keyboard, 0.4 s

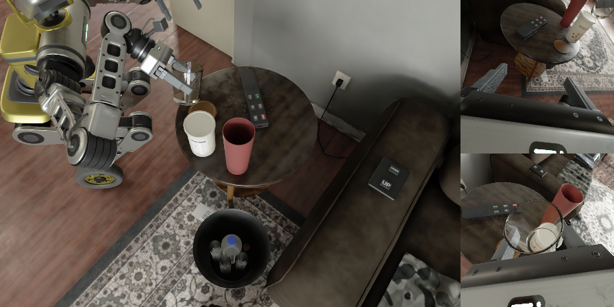R -107 611 518, 77 57 -28, 0 -44 -90, 76. L -157 685 889, 47 53 -70, -79 -11 -61, 110. Camera 1430, 0 89 45, 100 0 0

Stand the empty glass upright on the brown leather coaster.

R> d3 f34 w30 i9 e13 l4 x6
